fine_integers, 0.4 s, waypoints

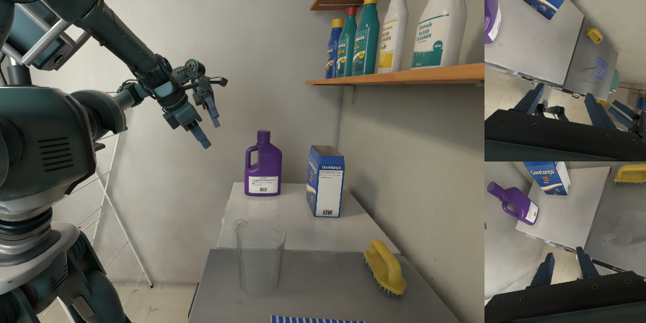R 390 134 335, 39 45 -80, 51 -83 -22, 42. L 390 380 361, 42 -41 -81, 8 -87 48, 78. Camera 539 -595 474, -6 96 -26, 100 6 0
39016,13356,33548,-26012,-6396,-7238,4242,39016,38030,36114,26015,2564,5414,7800

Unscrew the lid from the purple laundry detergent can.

41098,18244,25236,-21563,-9297,-10538,4242,46226,48803,35913,24676,6427,7160,7800
